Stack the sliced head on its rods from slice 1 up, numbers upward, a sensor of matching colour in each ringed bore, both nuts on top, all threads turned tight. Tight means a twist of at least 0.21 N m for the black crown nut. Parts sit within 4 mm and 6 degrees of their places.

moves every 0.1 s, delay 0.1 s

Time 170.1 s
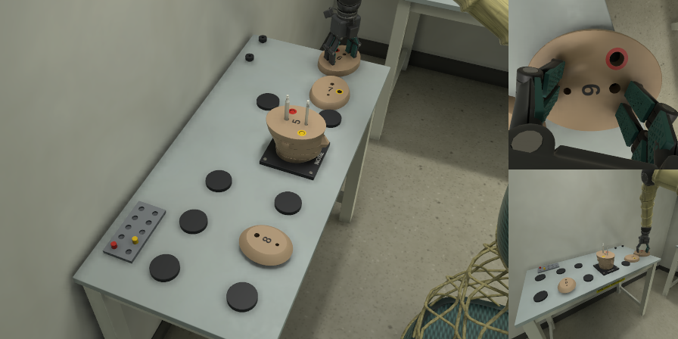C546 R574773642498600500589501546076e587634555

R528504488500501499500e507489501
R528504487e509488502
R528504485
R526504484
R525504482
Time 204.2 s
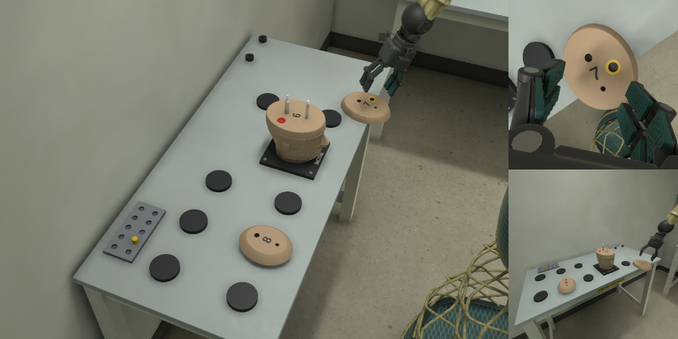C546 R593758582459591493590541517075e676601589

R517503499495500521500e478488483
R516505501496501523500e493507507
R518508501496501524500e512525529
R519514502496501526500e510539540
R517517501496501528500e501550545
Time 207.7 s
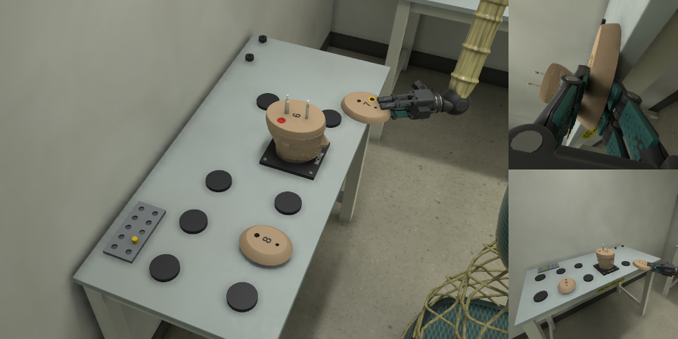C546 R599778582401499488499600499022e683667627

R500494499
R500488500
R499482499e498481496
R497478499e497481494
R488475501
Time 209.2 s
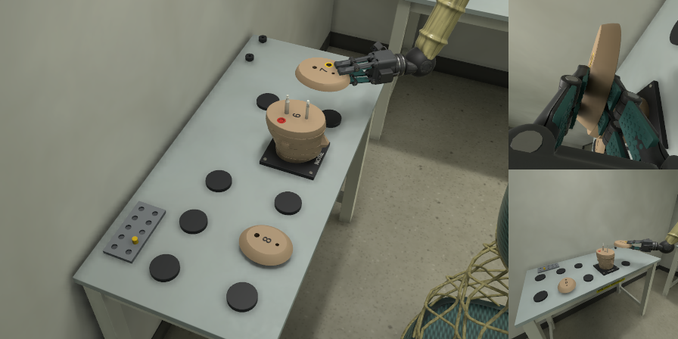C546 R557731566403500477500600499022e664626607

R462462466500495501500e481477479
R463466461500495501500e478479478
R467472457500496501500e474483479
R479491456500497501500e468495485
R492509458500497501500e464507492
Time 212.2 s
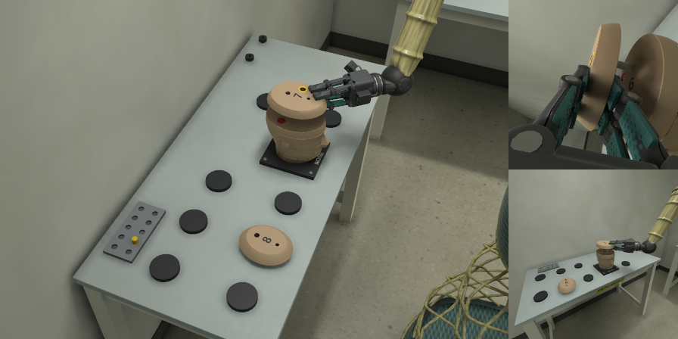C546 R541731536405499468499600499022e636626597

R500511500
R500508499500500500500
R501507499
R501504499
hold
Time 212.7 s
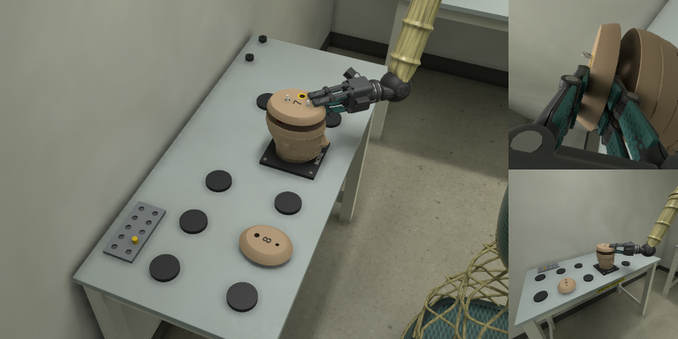C546 R541736536405500468500600498022e632631598

hold
hold
R500499499501500500510
R500499500500500500504
hold
hold
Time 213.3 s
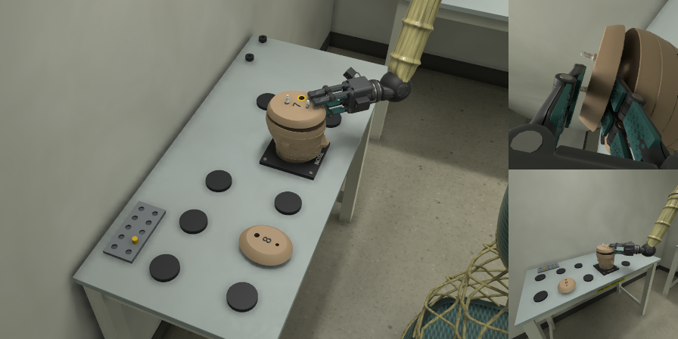C546 R541736536405500468501600499029e632630598

R503500500
R508502502
R514502504500500500500e511502507
R518502505501500498500e515497506
R517501506502500494500
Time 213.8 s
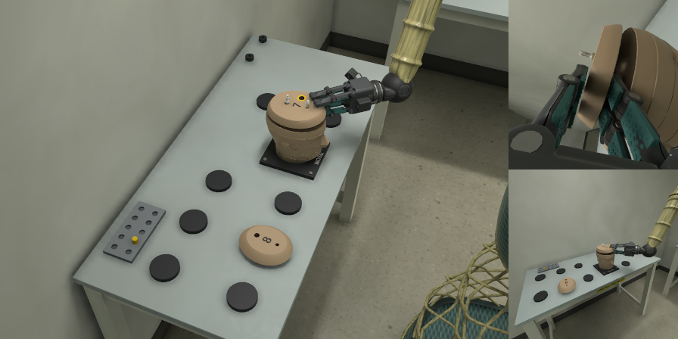C546 R544737537405501469501600499026e635630599

R515500504503499489500
R513496503503499489500
R512493503502500493500
R508485502501500496500
R499471499
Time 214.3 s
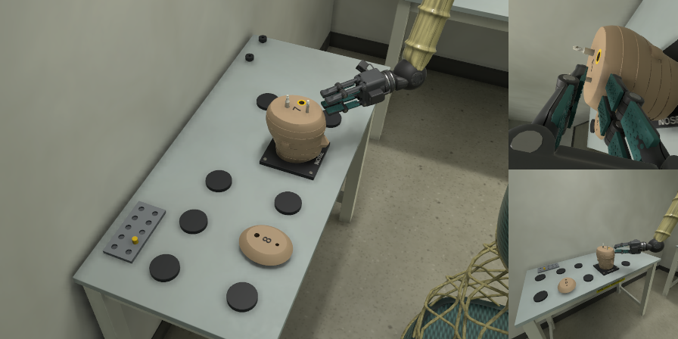C546 R551736539406515469515599504026e642619595

R487460491e518467479
R476455482501501500500e510467472
R467462478502504500500e490467461
R462475476503509500500e472474456
R459485474504514500500e459479448
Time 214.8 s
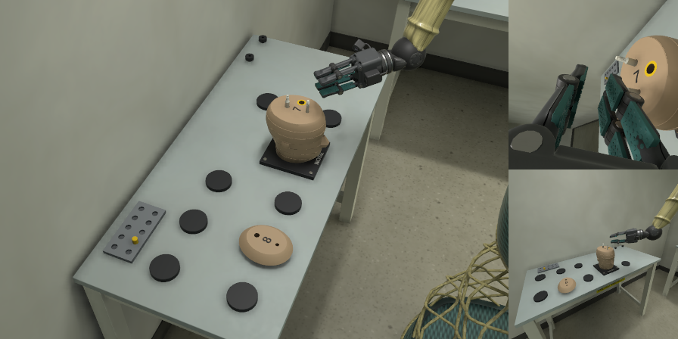C546 R542716534406517471517598505026e647602581

R460493474502518500500e448483438
R460498474501520500500e443489431
R458503472498521501500e443498431
R455508470493523501500e445508436
R453512469487525501500e449516446
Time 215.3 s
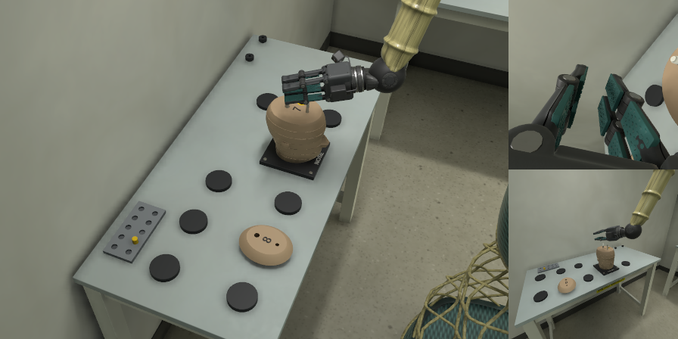C546 R520712520402518503518598501026e620594547

R452514468482524500500e454522460
R452517467478522498500e460526475
R452519468475519497500e465529487
R452521468473517496500e468532495
R452522468472515495500e470535502
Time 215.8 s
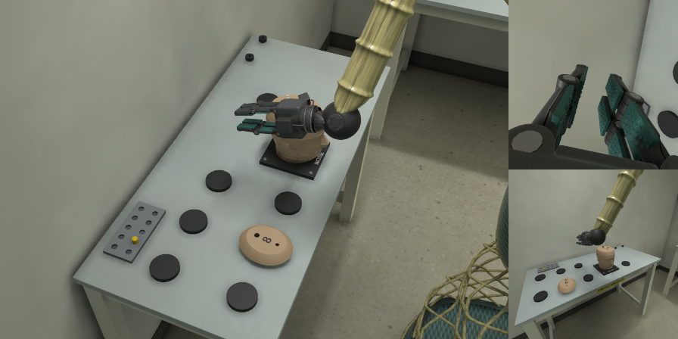C546 R493721502411529536513590460026e597606528

R453524468471513494500e471537506
R453525469471511494500e472540508
R453526469471510493500e473544509
R454527469471509493500e473547508
R454527470472508493500e474550506
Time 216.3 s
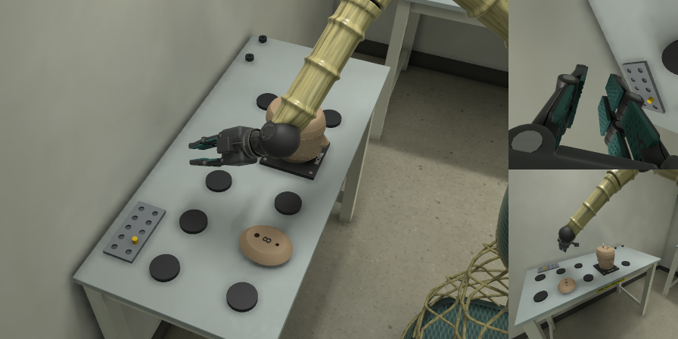C546 R465735482427561531505550413026e578633529

R454529470474507493500e474555503
R455531470475506493500
R455532470476505494500
R456532472481504496500
R459532474490502498500e481560473
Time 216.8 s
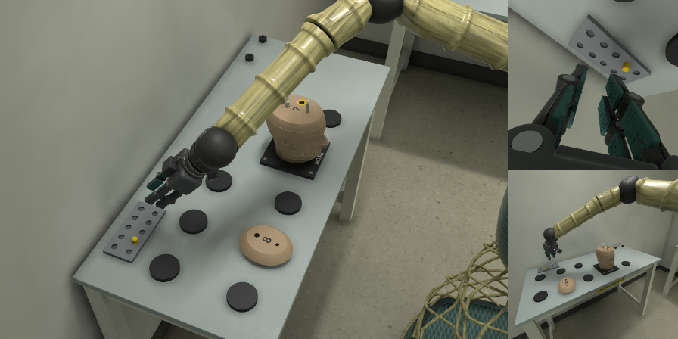C546 R439751465440580506496505400026e564664525

R465530478e484554467
R476525485e491538473
R486517492e496523483
R494508499
hold
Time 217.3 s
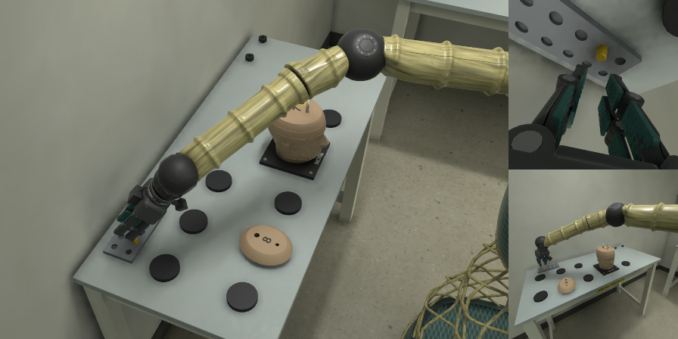C546 R426763455441581502495499400026e559682512

R500502501
hold
R501502500500500500494
R501506501
R500509501
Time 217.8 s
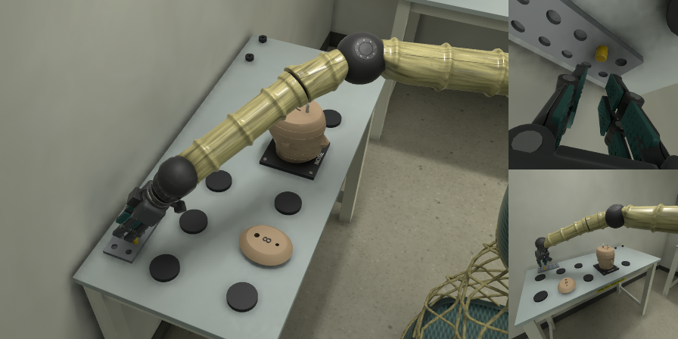C546 R425764455441580502495500400023e559683512

R500511500
R500510499
R500509499
R500507500
R501504500
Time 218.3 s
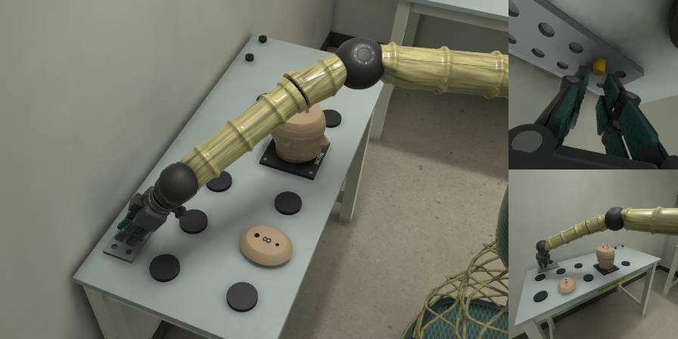C546 R425770456441581502495499400020e558687511

R501501500
hold
hold
R500500500500500500480
hold
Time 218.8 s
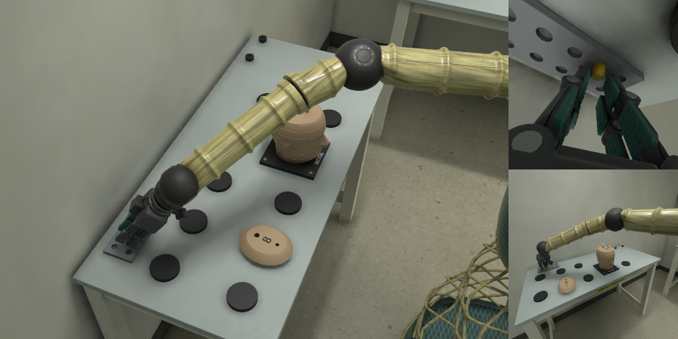C546 R425771456441580502495499400020e558687511

hold
hold
R500498500
R500493500
R502485502
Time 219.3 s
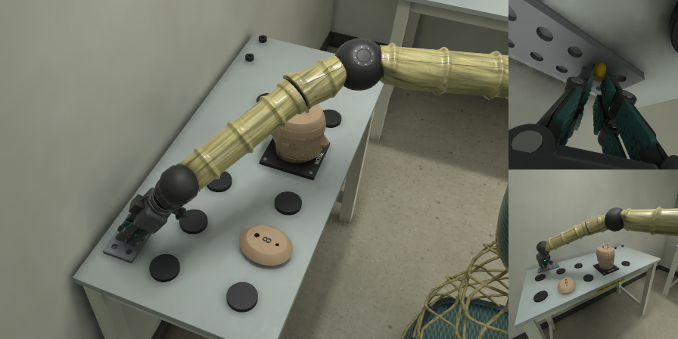C546 R425770456441580502495500400012e558687511

R507477506500501500500
R515471513500504500500
R527469522500508500500
R536468529500511499500
R540469534500513499500
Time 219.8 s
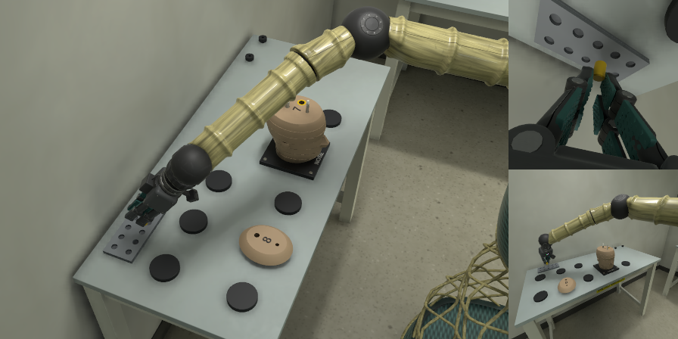C546 R434756463440580508487500401012e561672520

R541470534500515499500
R541472534500516498500
R541473535500516498500
R541473536500516499500
R542474536500517499500
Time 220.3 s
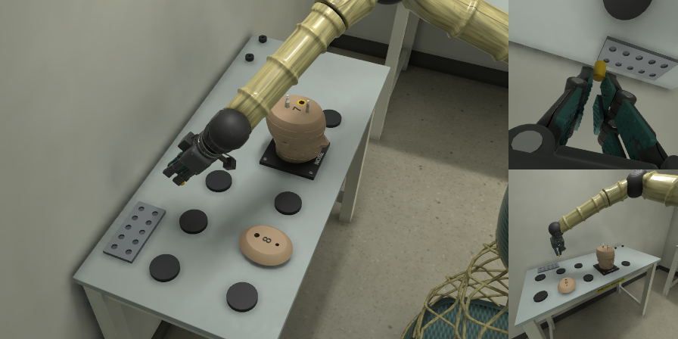C546 R457740482444580523460499408012e572648537

R542475535500518498500
R543476535501518498500
R543477536501518499500
R543477536500518499500
R544478536500518498500
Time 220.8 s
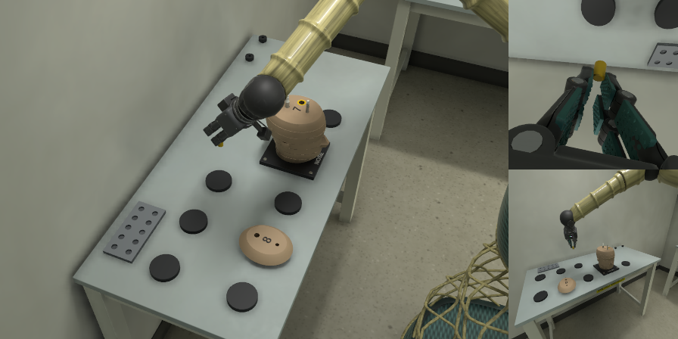C546 R481726501455580540433499426012e586630549

R545480537500518498500
R545482537500517499500
R545484538501517499500
R546486538501517499500
R546490538500516499500
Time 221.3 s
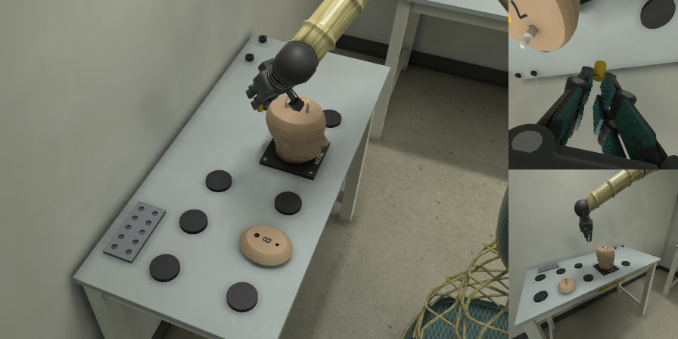C546 R505716522470580551413499450012e603618561

R547495538500516499500
R545504537500515498500
R539516532501513498500
R529525523501511499500
R516526513500507499500
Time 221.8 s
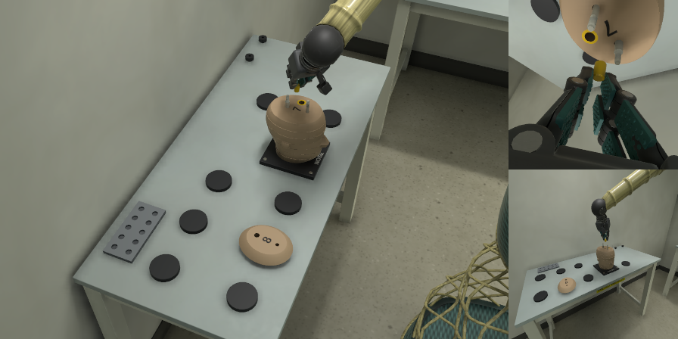C546 R529719541484580558403500474012e618613573

R506520505500503499500e494511505
R502510501
hold
hold
R500501499
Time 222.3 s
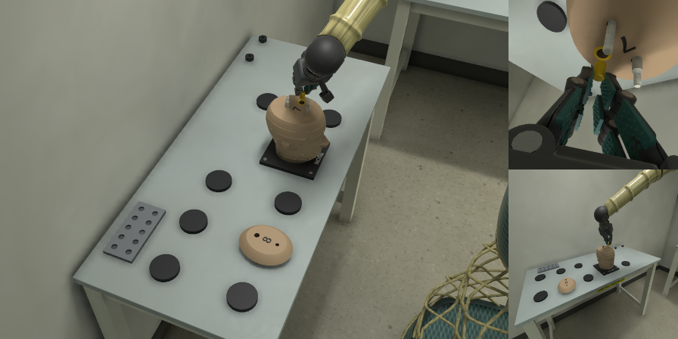C546 R532726543488580558402501478012e617617576

R500503500
R500504500
R500504500
R500505499
R500505499
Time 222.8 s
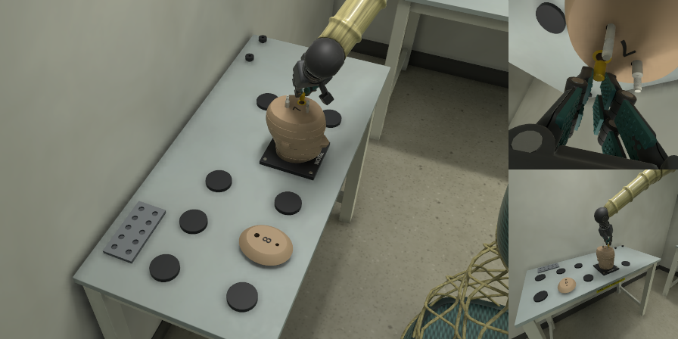C546 R532727543488580558402501478012e616617576

R500505500
R501505500
R501505499
R500504499
R500505499
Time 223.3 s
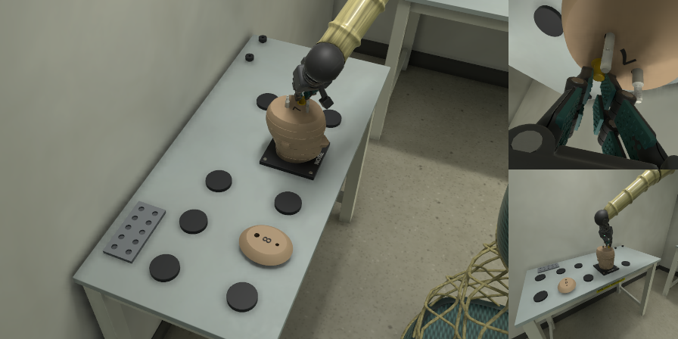C546 R532730543487580558402500478012e615619575

R500505500
R500504500
hold
hold
R500501499500500500510
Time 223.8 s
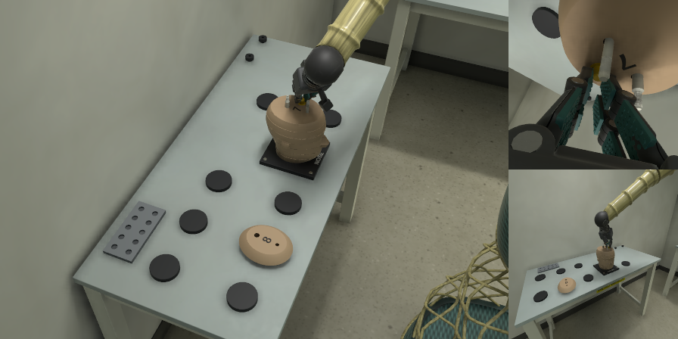C546 R532732543487580558402500478012e614619575

R500501499500500500507
hold
hold
R501499498
R501493495
